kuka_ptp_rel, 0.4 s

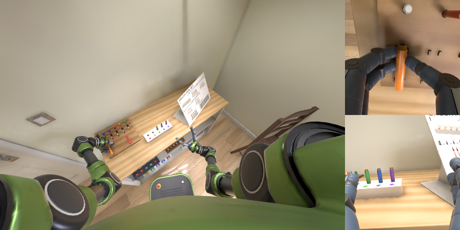R joints 27 -4 51 94 -102 -52, 445 -161 107, 85 45 26, 47 -88 0, 126, tips 0 -75 146, 12 74 147, -12 74 147. L joints 41 9 76 39 -94 77, 447 440 35, 1 -1 -100, 46 -89 1, 9, tips 0 11 144, 12 -15 146, -12 -14 147. Torso joints 747. Base. Camera 101 -10 939, 54 -8 -84, -15 -99 0

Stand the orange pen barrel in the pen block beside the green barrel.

R: PTP_REL {A1 0.05, A2 -0.05, A3 0.06, A4 -0.03, A5 -0.05, A6 -0.02}
L: PTP_REL {A1 -2.73, A2 -5.96, A3 12.54, A4 4.19, A5 -1.46, A6 0.72}
L: GRIP(0.0)
L: SET_thumb({thumb_x 0.0, thumb_y 0.8, thumb_z 1.0})
